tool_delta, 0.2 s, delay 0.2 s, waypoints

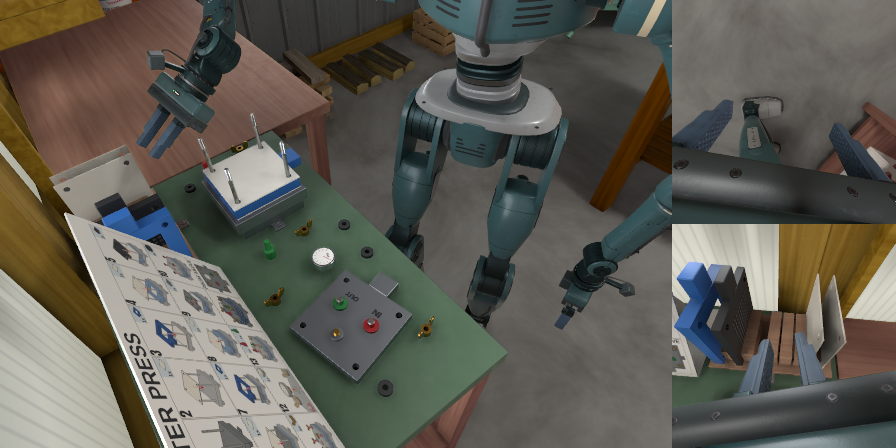R -369 488 629, -66 55 -52, -72 -24 66, 26. L 521 1037 582, 0 100 1, -61 1 -80, 110. Camera 1533, -5 75 65, 100 7 0

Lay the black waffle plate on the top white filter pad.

R568449533499481527500 L500500500500499501500
